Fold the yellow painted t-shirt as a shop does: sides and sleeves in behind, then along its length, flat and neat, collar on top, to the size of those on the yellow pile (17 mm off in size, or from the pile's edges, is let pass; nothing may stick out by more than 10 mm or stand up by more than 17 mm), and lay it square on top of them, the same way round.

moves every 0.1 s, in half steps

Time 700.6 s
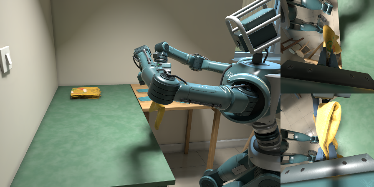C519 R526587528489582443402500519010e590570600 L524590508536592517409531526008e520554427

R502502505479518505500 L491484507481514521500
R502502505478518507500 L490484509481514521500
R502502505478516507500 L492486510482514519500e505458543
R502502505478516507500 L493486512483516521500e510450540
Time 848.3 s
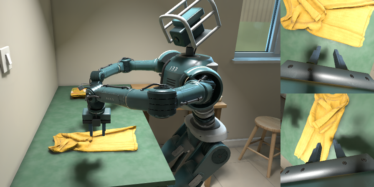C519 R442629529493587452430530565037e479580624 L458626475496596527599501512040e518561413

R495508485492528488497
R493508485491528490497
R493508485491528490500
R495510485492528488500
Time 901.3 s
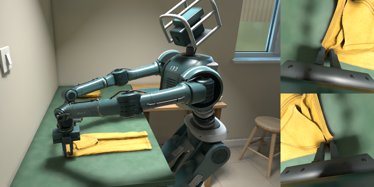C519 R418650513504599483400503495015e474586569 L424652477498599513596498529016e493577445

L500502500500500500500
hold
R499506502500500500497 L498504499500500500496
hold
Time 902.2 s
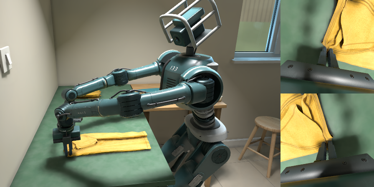C519 R418650513504598483400503495008e474586569 L424652477497599513596499529008e493577444

hold
R499508502502500501497 L500504500500500500497
L500504500500500500504
L498506499500500500504
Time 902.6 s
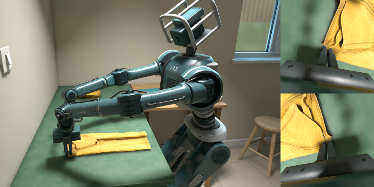C519 R418650514503599483400503495005e474586569 L424652477497599513596499529006e493577444

hold
R499508502500500500497
R499508502500500500504
R499508502500500500504
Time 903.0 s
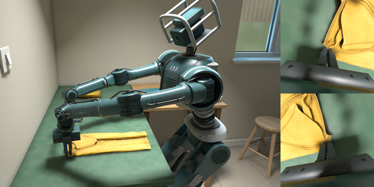C519 R418650514503599483400502495005e474586569 L424652477497599514596499529006e493577444

hold
hold
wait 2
R499502502499500502500 L500500500
R499496502499498504500 L502492501499502502500
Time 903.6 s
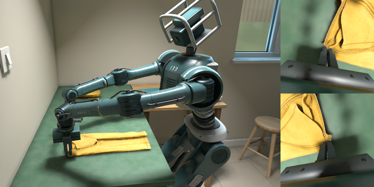C519 R418650514502598483400501495004e474586570 L424652477497599513596499528006e493577444

R500490500500496504500e494488521 L502488501498504506500
R502486501500496504500e494486521 L503486499500504506500
R502484501498496506500 L503482499500504506500
R501484503498496506500 L503480499500502506500
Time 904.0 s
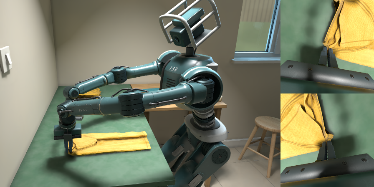C519 R418647514499598482400497491004e472584575 L425648477493599513597504525005e495574441

R501484503500496506500 L504484500499502504500
R502486501500496504500 L502488501499504504500
R502492501 L500492500
hold
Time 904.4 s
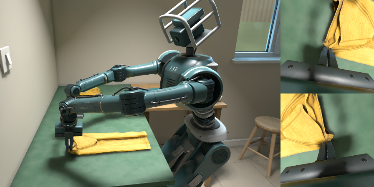C519 R418645514497598482401495489004e472583578 L425646477491599512597506524005e495572439

hold
hold
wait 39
R502492501499498502500 L504492501
R504484501499496502500 L506484500500502500500
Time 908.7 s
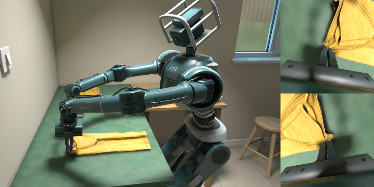C519 R419644514497598482401495489004e472583579 L426646477491599512597506524005e496572438

R506474502499496502500 L510474502500504500500
R511468500500494500500 L516468504500504500500
R516460504500492500500 L522460504499504502500e512468481
R520454503500492500500 L526456504499506502500
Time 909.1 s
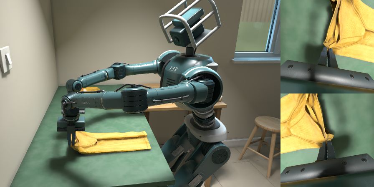C519 R421637515497598482401494485004e471579583 L429639478490599512598507521005e498567435

R528452504 L532454506
R532452506500498500500 L538454506499502497500
R540454507e498474533 L545454506
R547456507501500498500e500472534 L550456509500502496500
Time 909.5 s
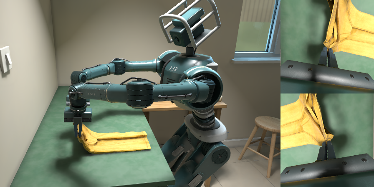C519 R428627516497598482402493482004e470574590 L437629479491599512598507519005e502560430

R553460507501500496500e500474532 L554460510
R557464509 L557464509500500496500
R558468509500500496500 L558468509500500496500
R558478509500500494500 L560478510500500496500e522478481
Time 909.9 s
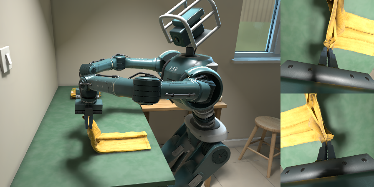C519 R440619518498598482402495482004e471570597 L449621482493599512598504519005e507556424

R558486509 L560486510500500496500
R560488510501498496500 L562490511500500496500
R564490512501498496500 L564492512500502496500
R565492510500500496500 L564494512500502496500
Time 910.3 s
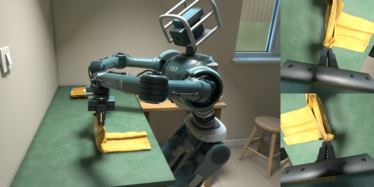C519 R453617521501599483402498482004e472569603 L462618484496599512598502519005e512553420

R565494510500500496500e505492521 L567494510500500496500e520488486
R565496510 L567496510
R564498512 L567500510499500497500
R565504510 L564506512
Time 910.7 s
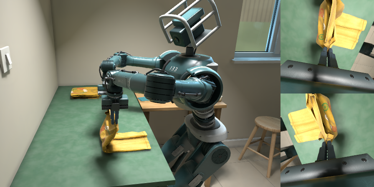C519 R467616523503598483402500482004e473568607 L477617487497599511598500519005e516551417

R565512510 L564514512499500497500
R565518510 L564520512
R562524511 L562526511498500499500e507498494
R560530510 L560530510
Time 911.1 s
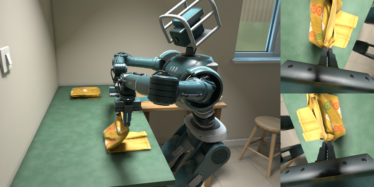C519 R481620525503599483402500482004e473570610 L490621489498599510598500519005e518552415

R558534509 L557532509498500499500
R554536510 L553536507
R550540509e500512500 L550542509499500497500
R548546508e500520494 L548548508498502499500
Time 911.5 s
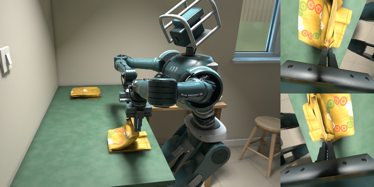C519 R493628528503598483402500482004e473573610 L502629491498600509598500519005e517555415

R543546506e500528496 L541548505
R535546505e500526494 L532544506498500499500
R526542504 L526540504
R520536503 L518536503498500499500
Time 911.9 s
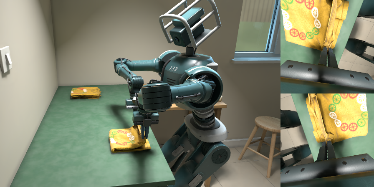C519 R501638529503598483402500482004e473579609 L510639492499600508598500519005e514560417

R514526503 L512526502498500499500
R510520502 L508518501
L504510500
hold
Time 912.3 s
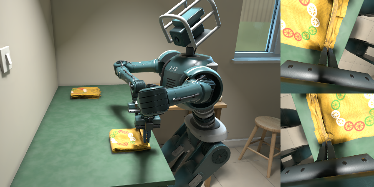C519 R503642529503598483402500482004e474582608 L511643493499600507598500519005e512563418

hold
hold
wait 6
R498494499 L498492499
R494484500 L494484500
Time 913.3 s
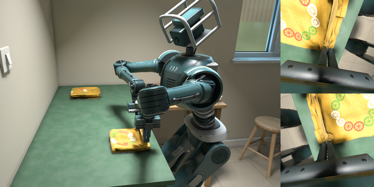C519 R503641529503598483402500482004e474582608 L511642493499600507598500519005e512562418

R490474498 L492474499
R488468498 L490466498
R485466499 L488464498
R485464499 L486466497e511472500
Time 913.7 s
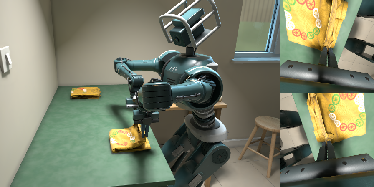C519 R500634529503599483402500482004e473578609 L509635492499600507598500519005e514558417

R484466496 L484468496
R482468497 L482468497
R480468497 L480468497
R480470497 L480468497
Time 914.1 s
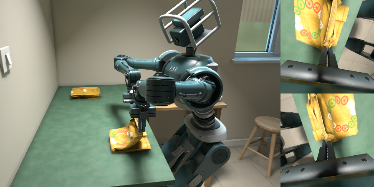C519 R496627528503598483402500482004e473574610 L505628491499600507598500519005e517553416

R478470496 L478470496502500501500
R478472496 L478472496
R482476497 L480478497
R485484499 L486484497
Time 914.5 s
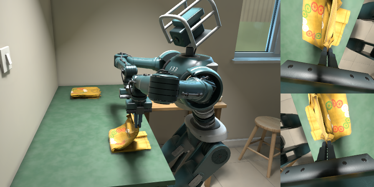C519 R492621527503599483402500482004e473570610 L500623491499600508598500519005e519551415

R492492499 L494492500502500501500
L498498499
hold
hold
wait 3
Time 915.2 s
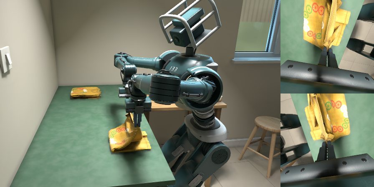C519 R491621527503599483402500482004e473570610 L500622490498600509598500519005e519551415

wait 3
R494496498 L494496500
R488492498 L488490498
R480486497 L482486497502500501500
R475482497 L476484495
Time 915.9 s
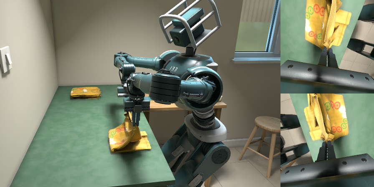C519 R489619526503599483402500482004e473569610 L498620490498600509598500519005e520551414

R468480494498500499500 L470480495504500500500
R462478494 L465478495
R456478492 L458478492504500501500e505490498
R454480491 L454478491504500501500
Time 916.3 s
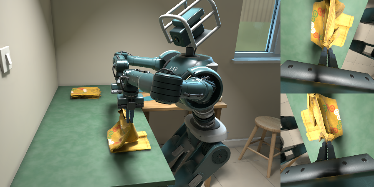C519 R481614525504598482402501482004e473568610 L490616489498599512598499519005e521550414

R452486492 L452484492
R450492491497500501500e500490496 L452490492502500501500
R450496491e498496493 L452496492
R450500491499500502500e497500490 L450500491499500502500
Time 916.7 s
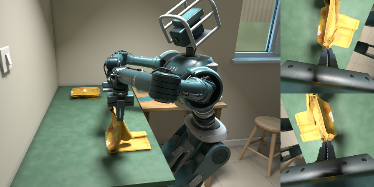C519 R470612523504598481402500482004e473566608 L480613487498599514598500519005e519550415

R450504491501500503500 L448502491499500504500
R448506491500500504500 L448504491
R446506490499500504500 L446504490500500504500
R447508493499500504500 L446506490500500504500
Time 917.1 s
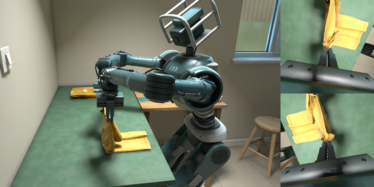C519 R459613521502598481402498482004e472567605 L468614485496599513598502519005e515551418

R447508493498500506500 L448508491499500504500
R450508491 L448508491498500506500e484500515
R452510492500502504500 L450508491
R453512493500502504500 L452510492500500504500
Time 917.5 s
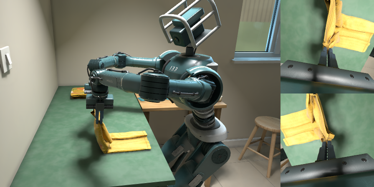C519 R448615519499598481402495482004e471569601 L457616483493599512598505519005e511552421

R454518491500500504500 L453516493500500504500
R453522493500500506500 L454522491500498506500
R455528494 L454528491
R456532492499500504500 L454530491499500504500
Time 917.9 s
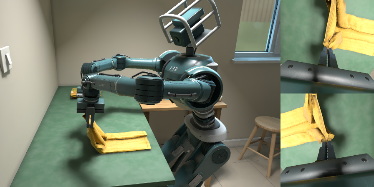C519 R438619517496598480402492482004e471571597 L447620481490599512598508519005e508556424

R458534492499500504500e497508480 L456534492499500504500
R460536493499500504500 L458536492499500504500e482514519
R461536496 L462536494e482512519
R464536495 L463534496e482516519
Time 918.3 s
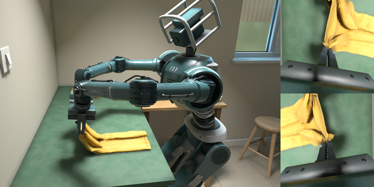C519 R429627516494598480402491482004e470573592 L438628479488599512598510519005e503559428

R467542496 L465542495e481526521
R470544495 L466544493e484526520
R472546496 L470546495
R472546496 L472548496
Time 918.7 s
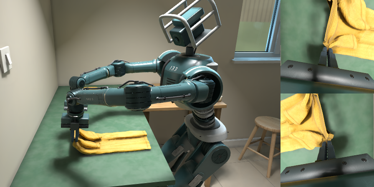C519 R422636514494598479402490483004e471578586 L431637478488599511598509519005e499565433

R477546498 L475546497
R482540497 L480540497
R485534499501500503500 L486534497
R490530498 L490530498
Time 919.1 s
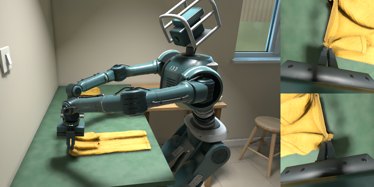C519 R418645514494598480402490483004e472583580 L426646477488599511598510519005e497572437

R494524500 L492522499
R496516500 L494516500
R496508499
R498504499
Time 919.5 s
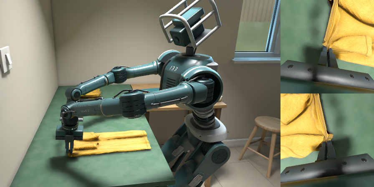C519 R417649514493598480402490483004e472585578 L425650477488599511598510519005e496574438

hold
hold
hold
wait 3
R500502500500500500518
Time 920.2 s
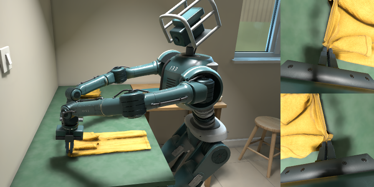C519 R417649514493598480402490483005e472585578 L425650477488599511598510519005e496574438

hold
hold
hold
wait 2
R500498500
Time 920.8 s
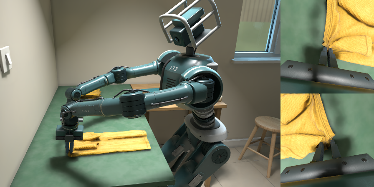C519 R417649514493598480402490483022e472585578 L425650477488599511598510519005e496574438

R500494500
R498490499500502500503
R498488499501502498503
R501484498
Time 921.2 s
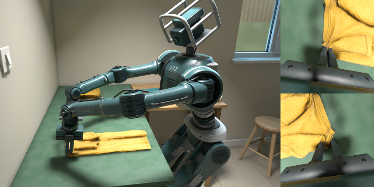C519 R416647514494598480402490483025e472584578 L425650477488599511598510519005e496574438

R503480499500502500500
R503476499498504499503
R501474498498506499500
R501476496500506500500
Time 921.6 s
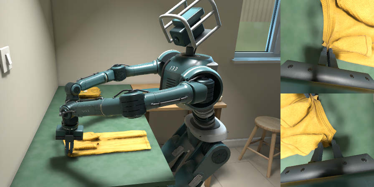C519 R417642513493598480401490487028e472582580 L425650477488599511598510519005e496574438

R503482497501506498500
R505490498499506497500
R503494497499508497500
R503498497499510497503
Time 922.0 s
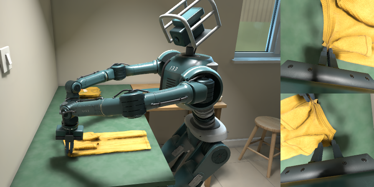C519 R418640513494598480401492492029e471581580 L425650477488599511598510519005e496574438

R506498496499510497500
R508500497499510497500
R508498497499512497500
R508498495498514495500
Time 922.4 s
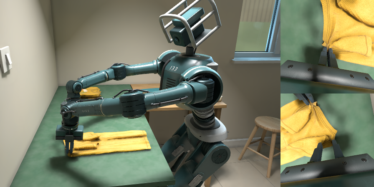C519 R419639512494598479400494501031e471581581 L425650477488599511598510519005e496574438

R508498495498514495500
R510500495498514495500
R510500495498516495500
R511500494496518494500
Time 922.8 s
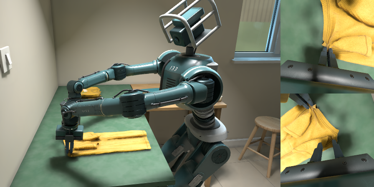C519 R421639511496597478401498512031e471581581 L425650477488599511598510519005e496574438

R512500492496518494500
R514498492497518492500
R514498492497520492500
R514500490497522492503e499496504
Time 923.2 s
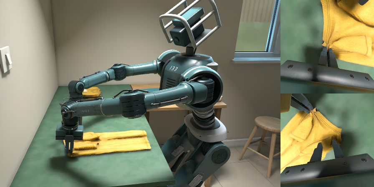C519 R424639509497597475404504527032e471582582 L425650477488599511598510519005e496574438

R516500491497522490500
R516498491497522490500
R516500491495524490500
R516500491495524490500
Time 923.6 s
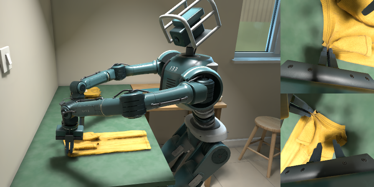C519 R428639507500596473411512543034e471582583 L425650477488599511598510519005e496574438

R517500489495526490500
R519500490496526488500
R519500490496526488500
R521500489496528488500
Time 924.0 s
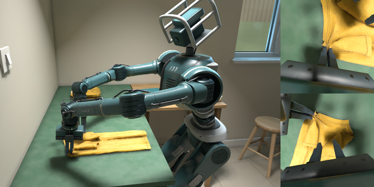C519 R432639505503595470422521559034e471583585 L425650477488599511598510519005e496574438

R521500489497530486500
R521500489498530484500
R521500489498530484500
R522500487498530484500e500500504
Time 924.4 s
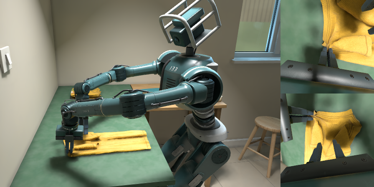C519 R437639502507594467441531574034e471585585 L425650477488599511598510519005e496574438

R522500487498530484500e502500507
R521498489498530484500e500504504
R520500488497528486500e500504504
R517500489499524487500
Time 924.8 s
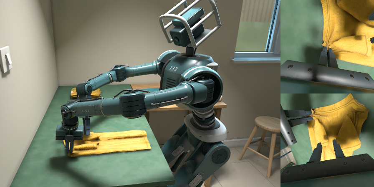C519 R441639500510593463462537584034e472585586 L425650477488599511598510519005e496574438

R515500493498518489500
R513500494499514491500
R508500495498512493500
R506500496500508496500
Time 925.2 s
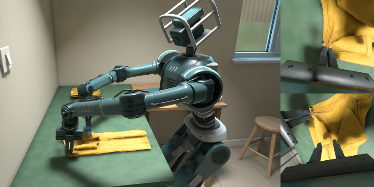C519 R444639499512591461473540588034e472586587 L425650477488599511598510519005e496574438

R503500499
hold
hold
R500504500498500499500
R500510500494500498500
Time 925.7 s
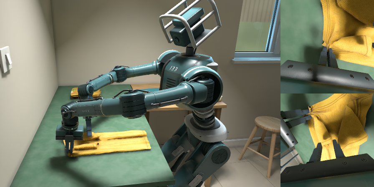C519 R444639499512591461474541587034e472586587 L425650477488599511598510519005e496574438

R500518500493500497500
R502522501492500499497
R502522501490500498500
R502522501491500496500
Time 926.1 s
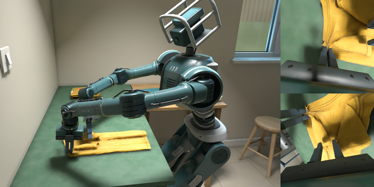C519 R444644499514588455475547584031e473590589 L425650477488599511598510519005e496574438

R500520500493500497500
R501518498494500498500
R503514499494500498500
R503512499494500500500
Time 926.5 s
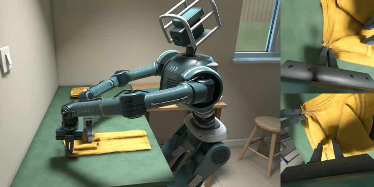C519 R445647498515585450476552582031e474594590 L425650477488599511598510519005e496574438

R501508498
R501504498
R502504494
R503506493
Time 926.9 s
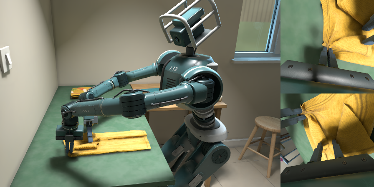C519 R445648498515585449476553581031e474595591 L425650477488599511598510519005e496574438

R504506489
R505506487
R504506489
R504506491501500498497
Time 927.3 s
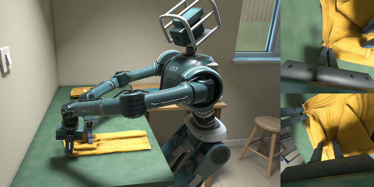C519 R445648496515585450476553582031e474595589 L425650477488599511598510519005e496574438

hold
hold
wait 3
R499504504
R499504508500500500503
